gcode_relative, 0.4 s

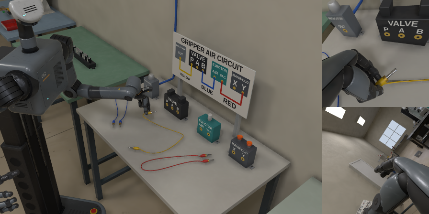R 252 -544 1264, 87 46 17, 44 -89 14, 96, tips 17 -13 122, 29 106 123, 6 107 125, -18 107 121. L 456 360 932, 25 -27 -93, 6 -95 30, 7, tips 17 -33 124, 25 -59 125, 6 -53 125, -13 -42 57. Base. Camera 836 -1139 2059, -16 80 -58, 98 20 1

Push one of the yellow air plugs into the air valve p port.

T2 G91 G1 X3.7 Y31.9 Z-14.6 A-7.4 B7.1 C24.7 S0.0
